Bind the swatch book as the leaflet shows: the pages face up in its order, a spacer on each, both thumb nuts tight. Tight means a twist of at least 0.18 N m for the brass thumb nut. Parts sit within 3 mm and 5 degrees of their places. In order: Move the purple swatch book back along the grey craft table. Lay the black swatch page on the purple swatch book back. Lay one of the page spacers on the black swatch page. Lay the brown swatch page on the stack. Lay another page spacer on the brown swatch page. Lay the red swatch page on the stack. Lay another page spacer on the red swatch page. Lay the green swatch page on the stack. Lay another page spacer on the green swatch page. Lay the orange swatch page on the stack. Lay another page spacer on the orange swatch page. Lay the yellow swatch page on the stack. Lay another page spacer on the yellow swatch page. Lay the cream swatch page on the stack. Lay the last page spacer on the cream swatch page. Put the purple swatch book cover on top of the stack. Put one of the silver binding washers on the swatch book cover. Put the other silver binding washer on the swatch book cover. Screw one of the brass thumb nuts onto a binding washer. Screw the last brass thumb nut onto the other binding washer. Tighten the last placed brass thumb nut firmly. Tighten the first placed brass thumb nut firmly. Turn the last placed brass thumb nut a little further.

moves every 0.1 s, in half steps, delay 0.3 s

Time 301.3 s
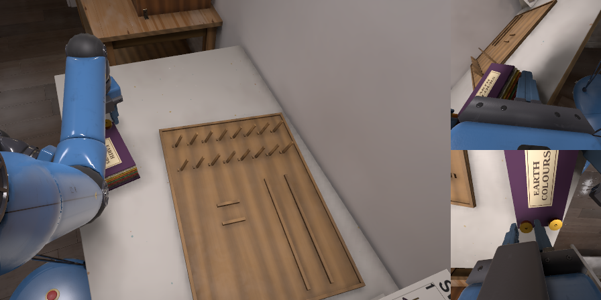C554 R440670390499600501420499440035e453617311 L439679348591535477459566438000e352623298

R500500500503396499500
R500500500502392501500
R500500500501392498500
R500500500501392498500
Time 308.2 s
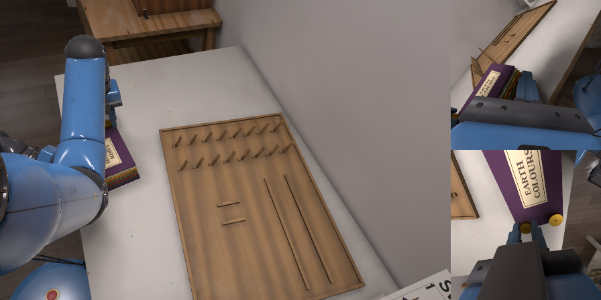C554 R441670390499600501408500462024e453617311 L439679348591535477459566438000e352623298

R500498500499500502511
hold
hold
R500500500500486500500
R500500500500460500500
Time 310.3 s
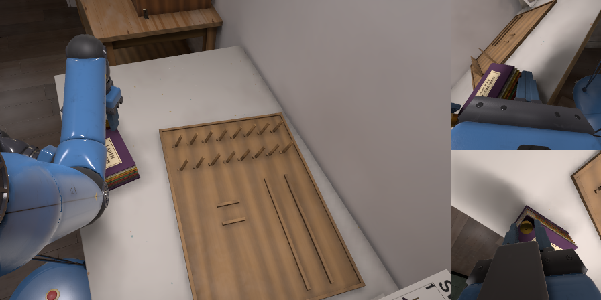C554 R441670390499600501600501493035e453617311 L439679348591535477459566438000e352623298

R500500500500392500500
R500500500500392500500
R500498500503392499500
R501498498503392499500
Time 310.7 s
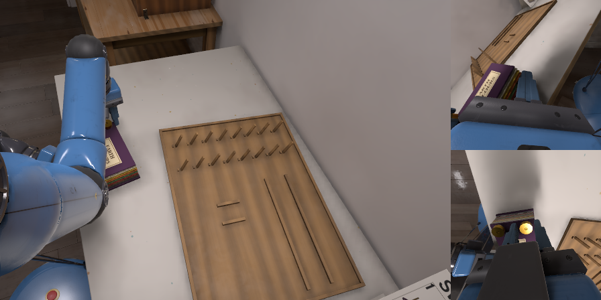C554 R441670390499600501579500561035e453617311 L439679348591535477459566438000e352623298

R501500498501392498500
R500500500501392498500
R500500500502392501500
R500500500502392501500
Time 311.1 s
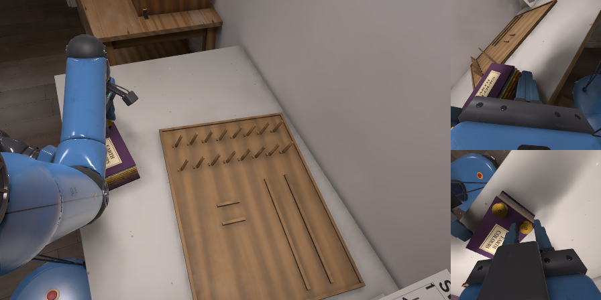C554 R441670390499600501497499600035e453617311 L439679348591535477459566438000e352623298

R500500500501402498500
R500498500501420498500
R500498500500446500500
R500500500500476500500
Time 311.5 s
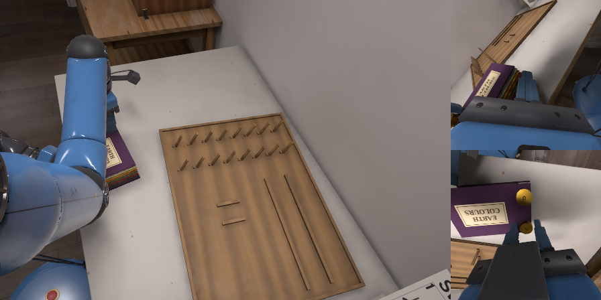C554 R441670390498600501425498566035e453617311 L439679348591535477459566438000e352623298

hold
hold
hold
hold
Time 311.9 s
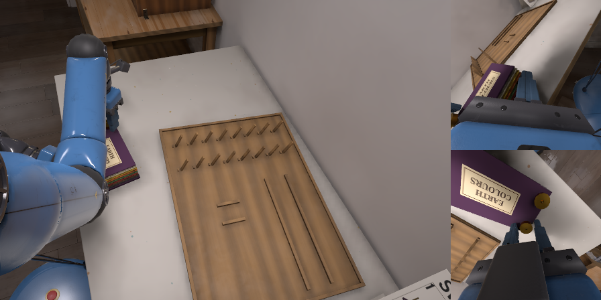C554 R441670390499600500407499538035e453617311 L439679348591535477459566438000e352623298

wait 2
R501500498
hold
R500500500
hold
R500500500500500500465
hold
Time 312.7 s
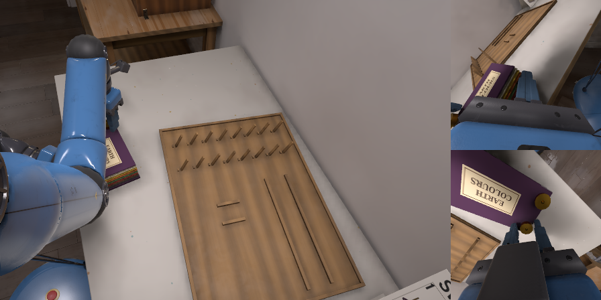C554 R441670390499600500408499538035e453617311 L439679348591535477459566438000e352623298

hold
hold
hold
hold
R500500500500520500500
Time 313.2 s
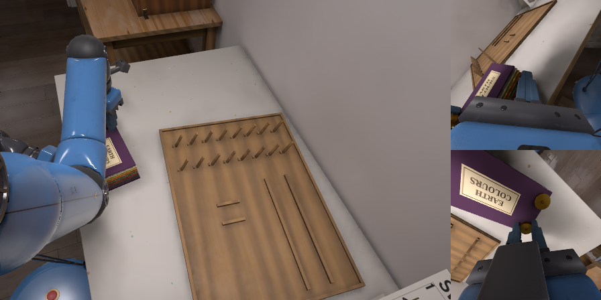C554 R441670390499600500408499538024e453617311 L439679348591535477459566438000e352623298

R500500500500556500500
R500500500500584500500
R500500500499598502500
R500500500499606502500
R500498500499608502500
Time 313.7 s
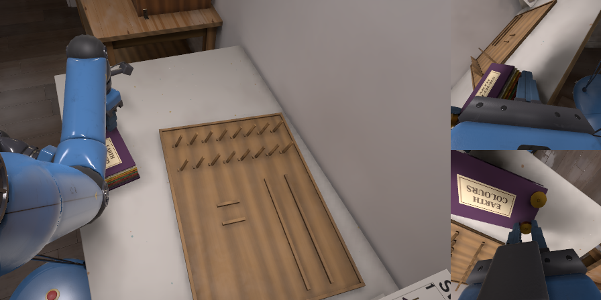C554 R441671390499600500417499556024e453617311 L439679348591535477459566438000e352623298

R500498500499608502500
R500498500499608502500
R500498500499608502500
R501498498499608502500
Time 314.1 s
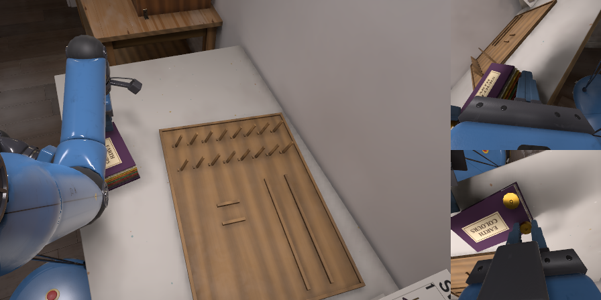C554 R441671390499600501482499598024e453617311 L439679348591535477459566438000e352623298

R501498498499608504500
R498498499497610503500
R498498499497610503500
R499498497499608502500
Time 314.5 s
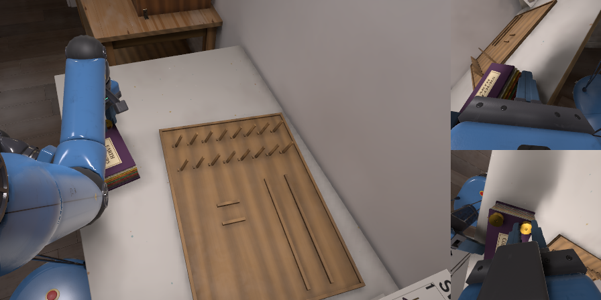C554 R441671390499600501568499573024e453617310 L439679348591535477459566438000e352623298

R501498498499608502500
R500498500499608504500
R500498500499608504500
R500498500499608502500
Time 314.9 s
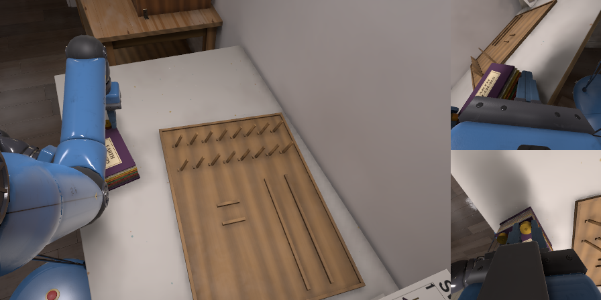C554 R441671390500600501600500498024e453617311 L439679348591535477459566438000e352623298

R500498500499608502500
R498498499499608502500
R498498499499608502500
R498498499499608502500
